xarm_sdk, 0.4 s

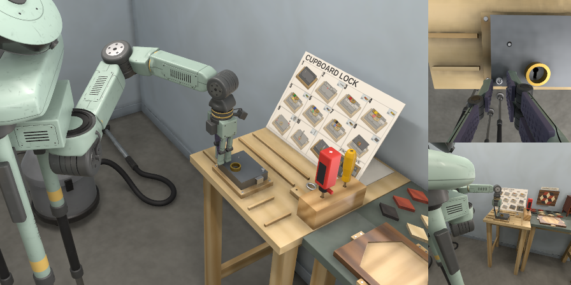R 632 105 71, 0 0 -100, 43 -91 0, 19. Base. Camera 464 -1026 932, 10 81 -58, 99 -12 0
arm.set_servo_cartesian([632.4, 104.8, 70.7, 180.0, 0.2, 25.2])
arm.set_gripper_position(137)
base.move(0.0, 0.0, 0.0)

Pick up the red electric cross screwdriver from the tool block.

arm.set_servo_cartesian([673.9, 53.3, 109.0, 180.0, -12.4, 25.1])
arm.set_gripper_position(456)
